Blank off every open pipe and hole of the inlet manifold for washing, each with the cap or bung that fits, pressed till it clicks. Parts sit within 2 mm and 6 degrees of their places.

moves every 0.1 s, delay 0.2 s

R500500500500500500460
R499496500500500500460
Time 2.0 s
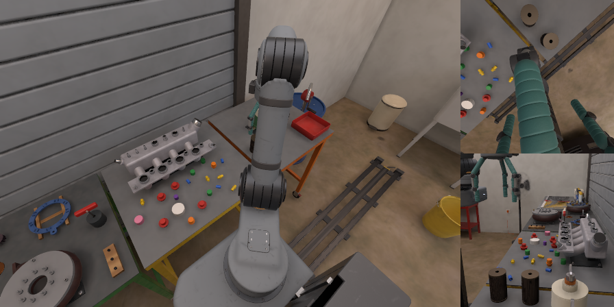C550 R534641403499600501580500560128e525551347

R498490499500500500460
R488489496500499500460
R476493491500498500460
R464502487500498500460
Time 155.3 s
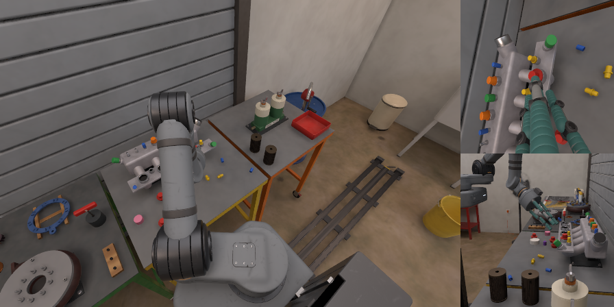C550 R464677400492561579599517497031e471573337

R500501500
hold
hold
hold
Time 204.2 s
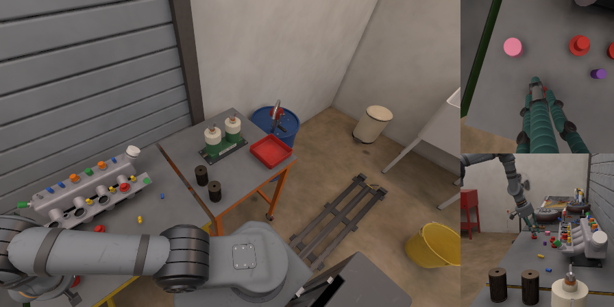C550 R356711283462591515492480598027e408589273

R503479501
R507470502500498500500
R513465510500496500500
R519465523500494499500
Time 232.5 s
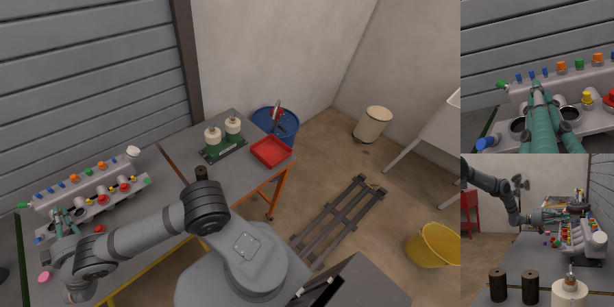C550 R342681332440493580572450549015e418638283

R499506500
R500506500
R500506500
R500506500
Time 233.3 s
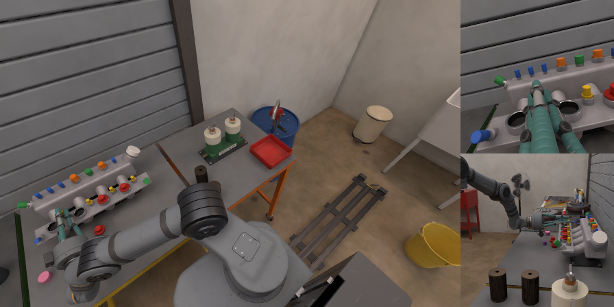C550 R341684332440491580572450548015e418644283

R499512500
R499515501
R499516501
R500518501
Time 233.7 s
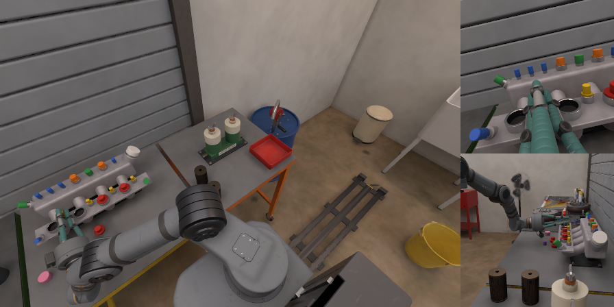C550 R340685332441489580573450547014e417646283

R500520501
R500523501
R500523502
R497502501500500499500
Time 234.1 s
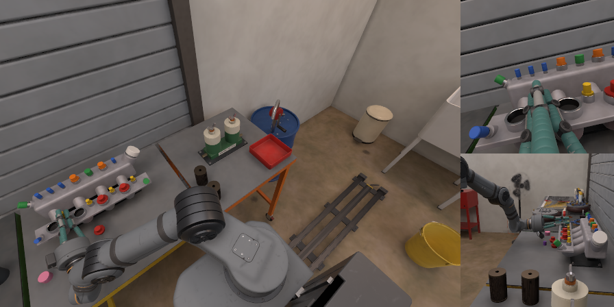C550 R340686332440488579573450547014e417649283

hold
hold
hold
hold
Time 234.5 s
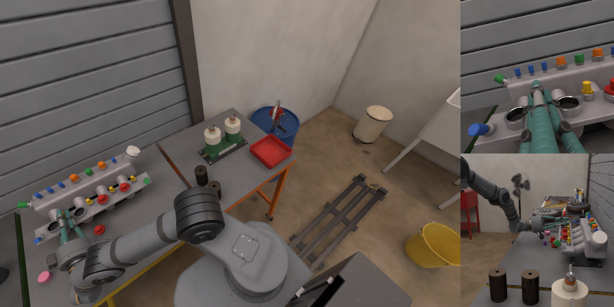C550 R341686332441487580573450546014e419648282

hold
R497501501
hold
R497500501
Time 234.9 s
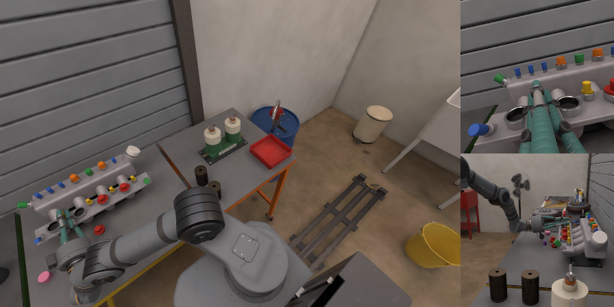C550 R341686332441487580573450546015e418648282

hold
hold
R499501500
hold
hold
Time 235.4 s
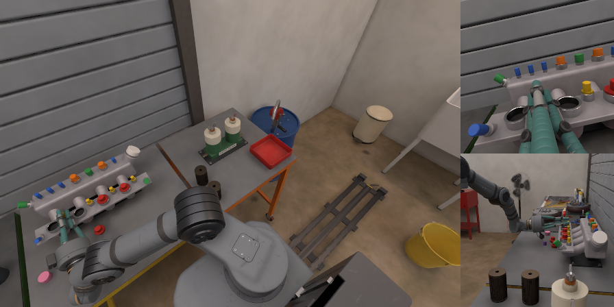C550 R341686332441488580573450546015e418648282

hold
R500500500
hold
hold
hold
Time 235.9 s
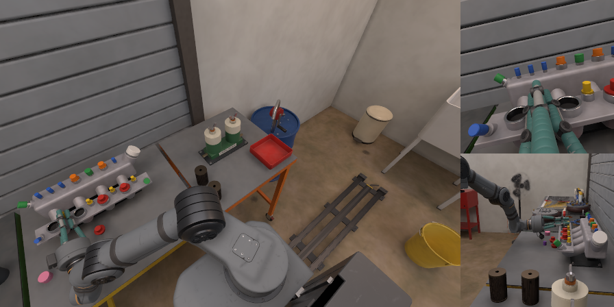C550 R342686332441488580573450547015e419648282

R500500500500500500510
R500500500500500500508
hold
hold
R499499500
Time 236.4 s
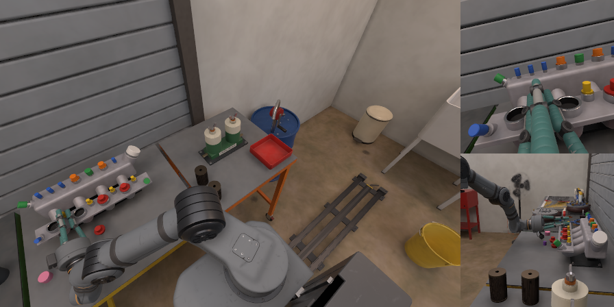C550 R342686332441488580573450547023e419648282

R499493500
R500487499499499499500
R502485497496498495500
R505487495492497491500
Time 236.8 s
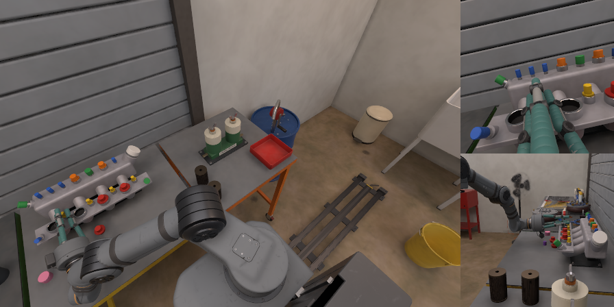C550 R342683331440489579572450548023e419644282

R509495490489495486500
R512504486487493483500
R513511484486492482500
R513514484485492481500
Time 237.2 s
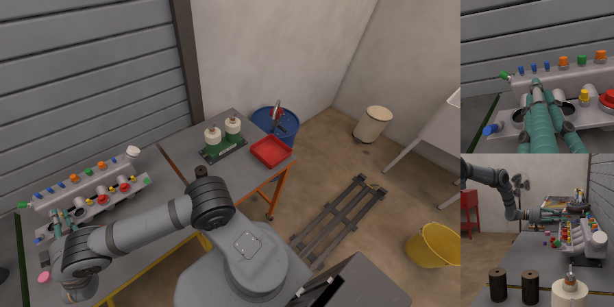C550 R345681327434512574558446561023e420620282

R513516483485491481500
R513517483485490481500
R513518484485490481500
R512518484485490481500
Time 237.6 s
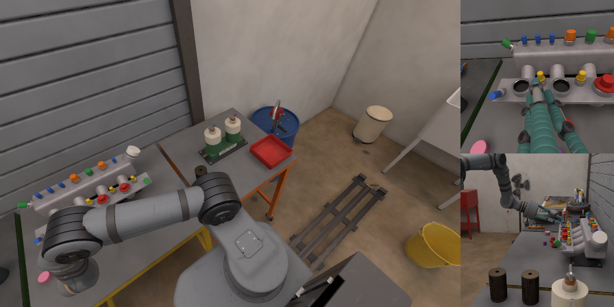C550 R350687320432546558533449579023e425600286

R510519485485489482500
R508520486485488483500
R505519491487490485500
R501517494490492489500
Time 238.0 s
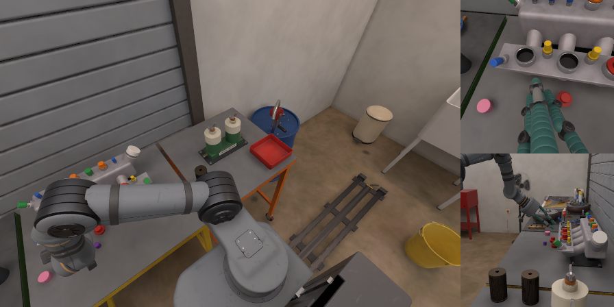C550 R355695313440573534507463592023e426590294

R496514497494495493500
R494511500497498497500
R496507501
hold
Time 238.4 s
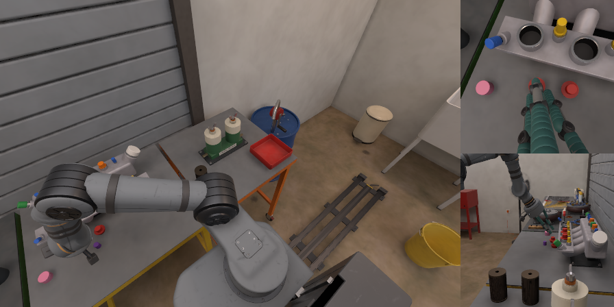C550 R354701312447582522497472596023e423590299

hold
hold
R500500499500500500518
R500500500
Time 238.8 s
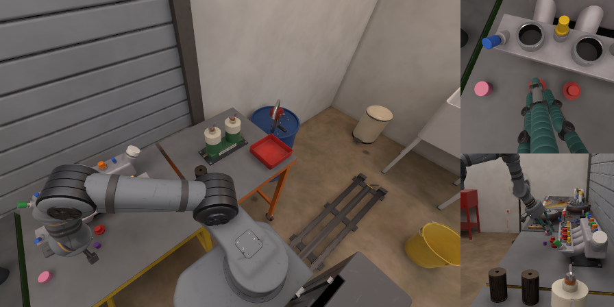C550 R354702312447582522497472596023e423591300

hold
hold
hold
hold
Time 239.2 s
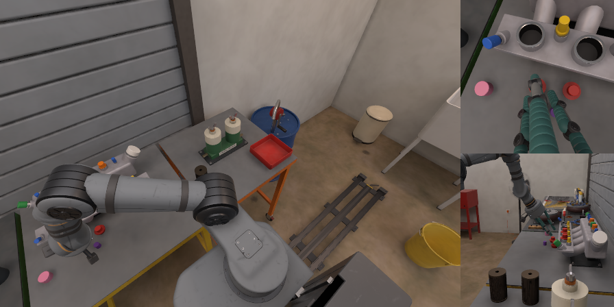C550 R354702312447582522497472596041e423591300

R499501500
R496506501
R493510502
R492511502
R493511502
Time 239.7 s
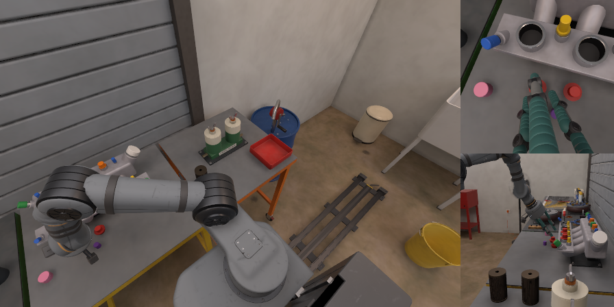C550 R352704312447582522497472596041e421593300

R494511503
R493509502
R495507502
R497504501
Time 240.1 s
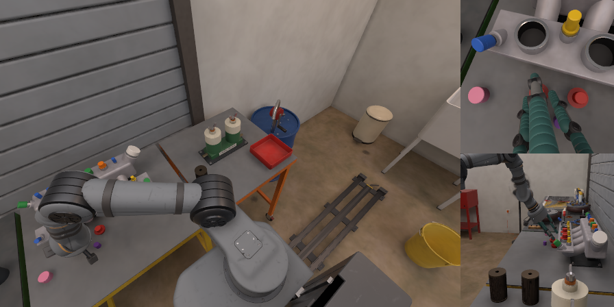C550 R349709313447582522497472596041e419598300

R499502500
hold
hold
R500500500500500500460
hold
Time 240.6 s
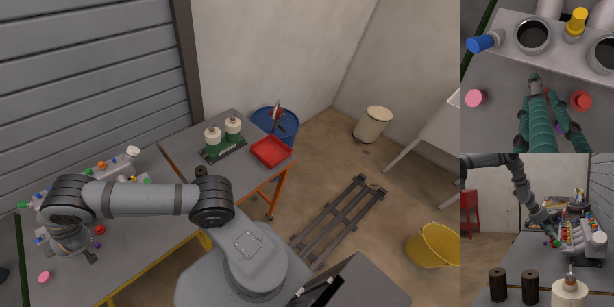C550 R348710313447582522497472596041e418599300

hold
hold
hold
hold
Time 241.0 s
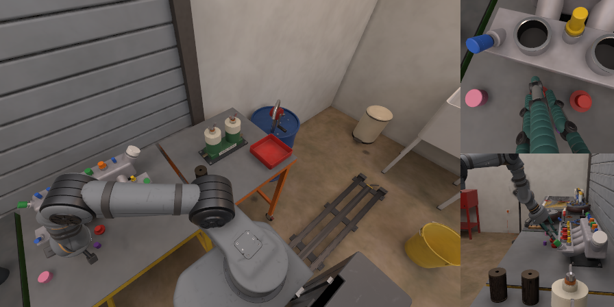C550 R348710313447582522496472596028e418599300

hold
hold
R500498500
R500492500
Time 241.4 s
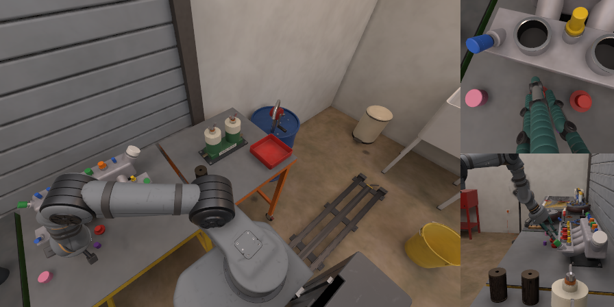C550 R348710313447582522497472596027e418599300

R501485500
R505476498500502499500
R509467496500504499500e507469493
R515460499500506499500
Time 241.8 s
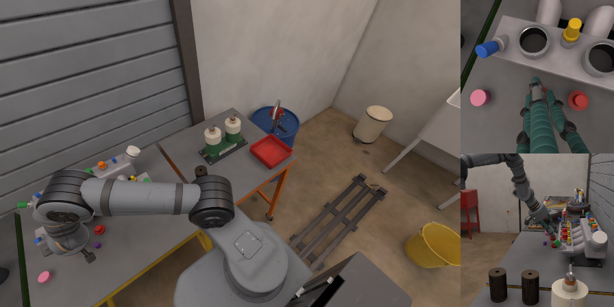C550 R349704313447582522497472596027e419593300

R519455506500508500500
R514456519501509500500
R506460531501509499500
R496468539500509499500
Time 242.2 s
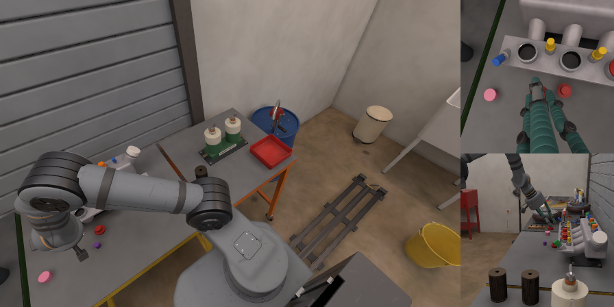C550 R355685316449582528508472596027e425576299

R490478542500509499500
R487492538501507500500
R488504528501505501500
R493510516501503501500
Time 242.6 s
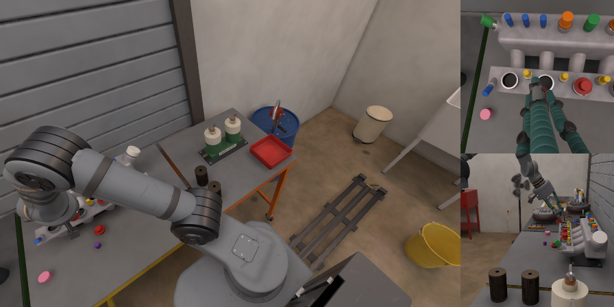C550 R353676333454583533518473594027e425570304

R497511506
R499507501
hold
hold
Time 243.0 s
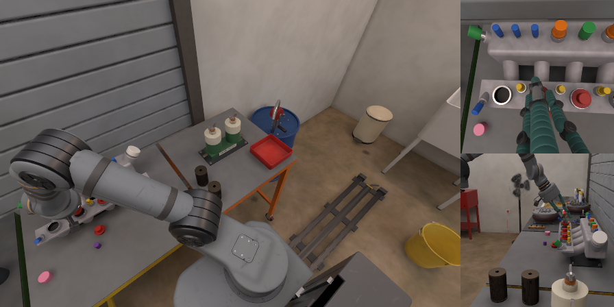C550 R351680337454582535521472594027e422574306

hold
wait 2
R501501500
R501503500500500499500
R501505500
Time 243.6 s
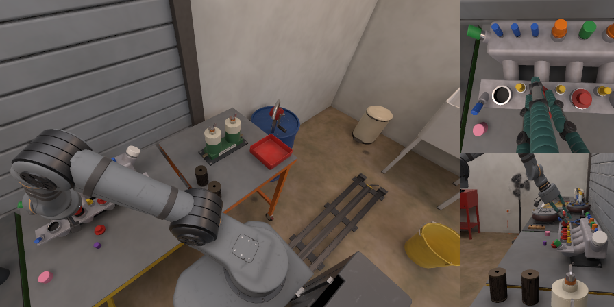C550 R351680337454582535521472594027e422574306

R500505499
R499505499
R500506500
R500506501
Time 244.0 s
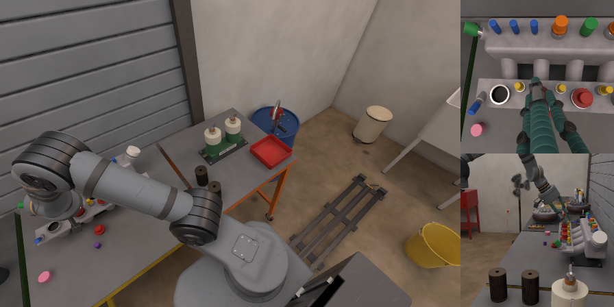C550 R351682337455582535521472594027e421576306

R500506501
R500506500
R499505500
R500507500
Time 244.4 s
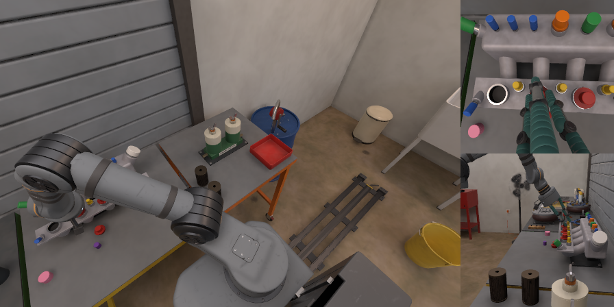C550 R351685337455582535521472594027e421577307

R500509500
R499511500
R499514500
R499516500
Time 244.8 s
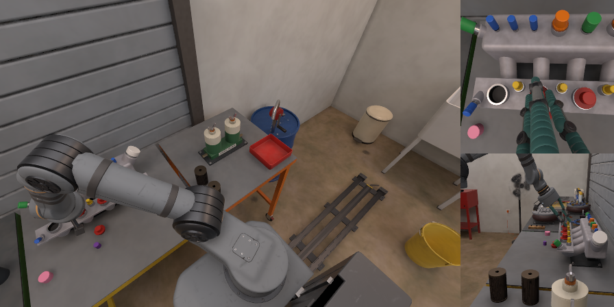C550 R350685337454581535521471593027e419578307

R499518500
R499520500
R497503501500500499500
hold
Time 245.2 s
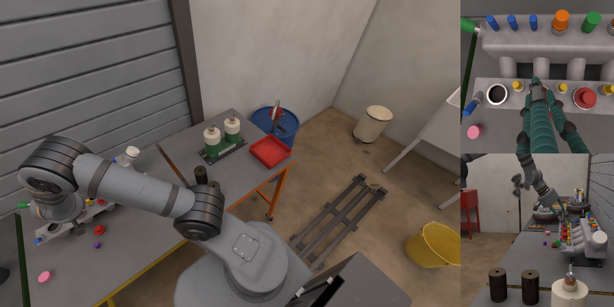C550 R350685337453581536521471593027e419579308

hold
R498503501500500500500
hold
hold
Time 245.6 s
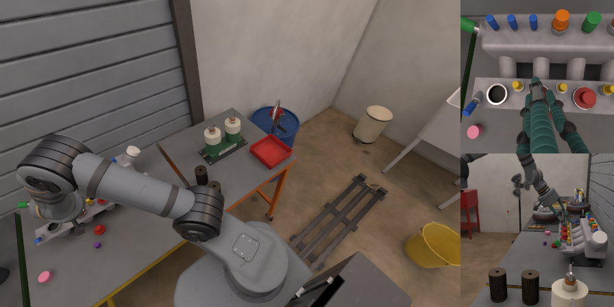C550 R351685337454582535521471594027e420578307

R499502500500501499500
hold
R499501500
hold
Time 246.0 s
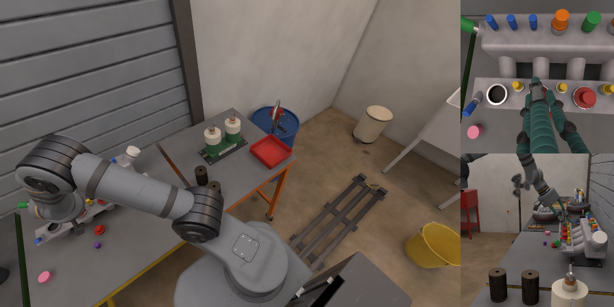C550 R351685337455582535522472593027e420578306

hold
R499501500500500500513
hold
hold
hold
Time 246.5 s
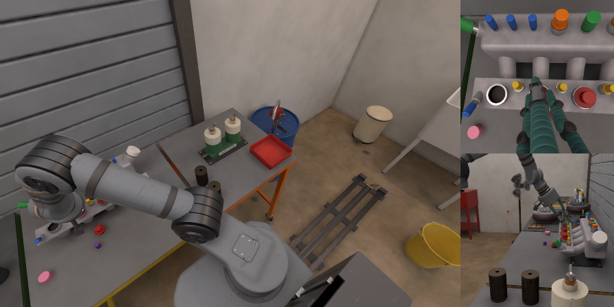C550 R351685337455582535522472593032e420578306

hold
hold
R500497500
R501490500
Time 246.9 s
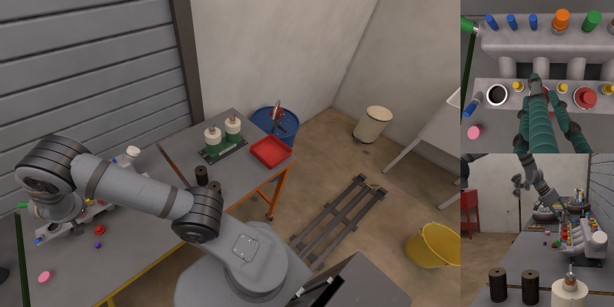C550 R351685337455582535522472593040e420578306

R504484497500502500500
R508479491500507499500
R515490482499513499500
R523511472499519499500
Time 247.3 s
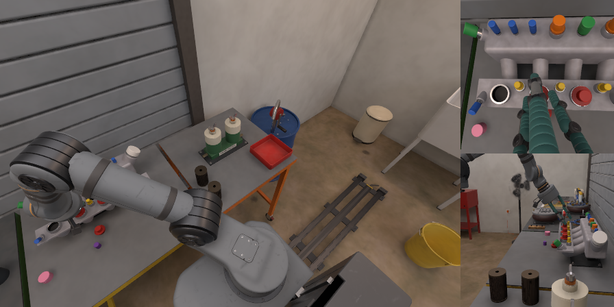C550 R353679335457582537526472592040e422572302

R526529472500522499500
R523540477501523499500
R516542485501520500500
R509537493501515501500
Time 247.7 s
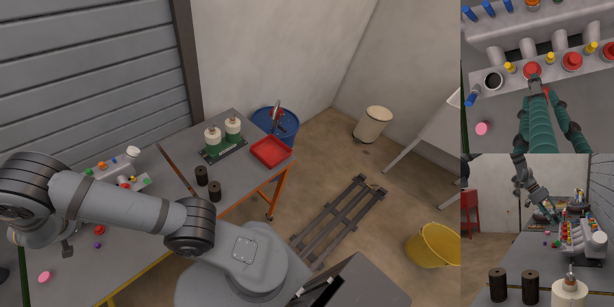C550 R363689324471583548552472581040e416578290

R505528500501510500500
R501519504
R499511505500501500500
R499504503
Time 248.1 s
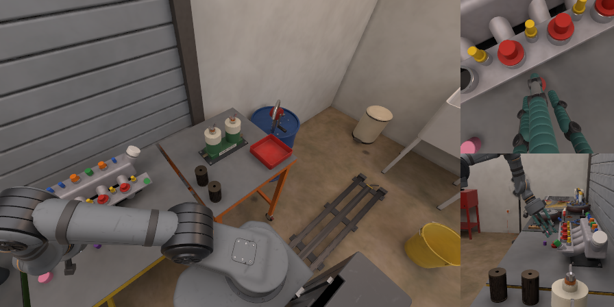C550 R365702323479582553565471570040e410589285

hold
hold
hold
R498505503
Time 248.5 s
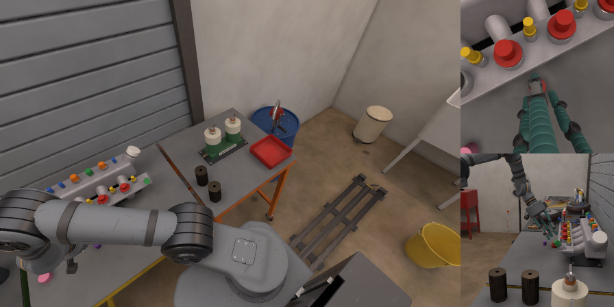C550 R365703324479582553565471570040e409590286

R496510507
R496512508500500501500
R497511507
R497510506
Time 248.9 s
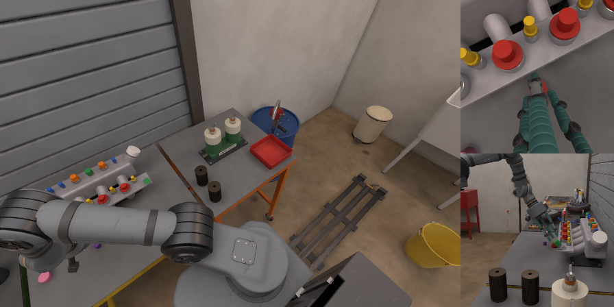C550 R364706326479582553565472570040e408594287

R497510506
R498508505
R498504504
hold
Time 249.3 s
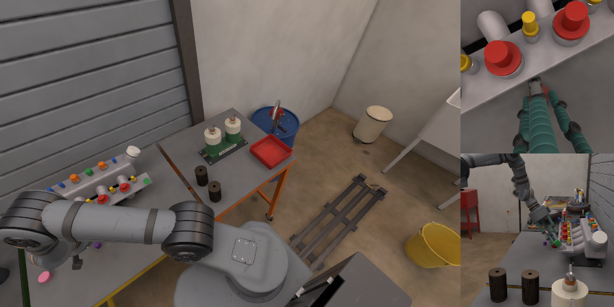C550 R363710328478582553565472570040e407598289

R500500500
hold
hold
R500500500500500500460
hold
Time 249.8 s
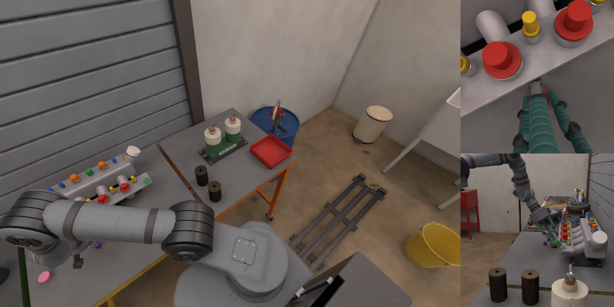C550 R363711329478582553565472570040e407598290

hold
hold
hold
hold
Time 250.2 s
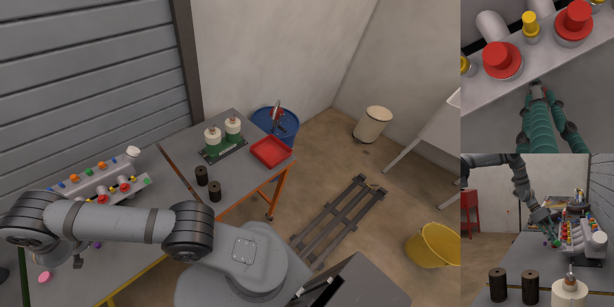C550 R363711329478582553565472570029e407598290

hold
hold
hold
R502495497
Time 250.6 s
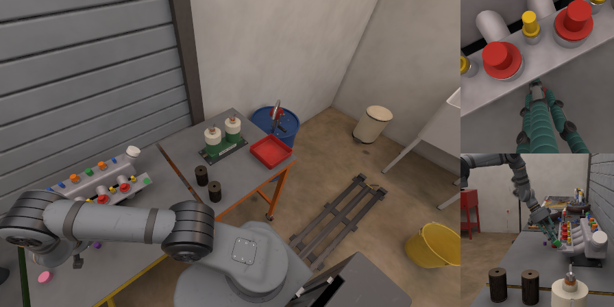C550 R363711329478582553565472570027e407598290

R503489492
R506480486
R507473480500499499500
R503467474500496499500
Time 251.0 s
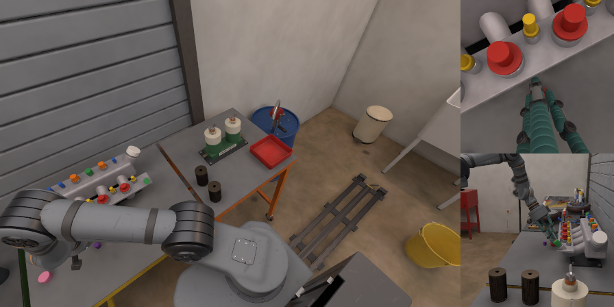C550 R364706326478582553565472571027e408593287

R497463471500495500500
R485461477500494500500
R474461487500493499500
R465465498500493499500
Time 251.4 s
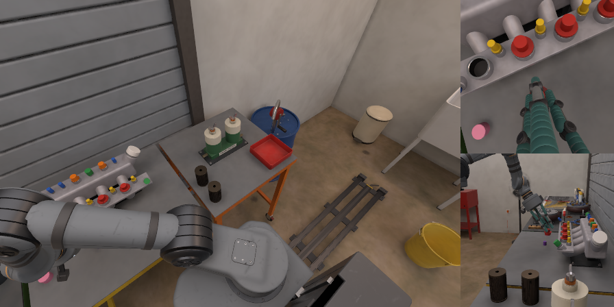C550 R362690315474582551559472576027e413580280

R459469506500493500500
R456476514501492501500
R456483519501492501500
R464496519500493501500
